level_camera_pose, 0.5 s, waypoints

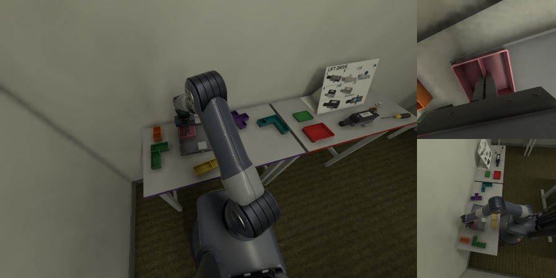R -132 683 539, 1 100 0, 98 0 19, 2. Base. Camera 712, 0 82 57, 100 0 0
R467671385501600500598500519002 B500500500

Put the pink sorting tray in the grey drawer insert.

R467671385500600499598500519020
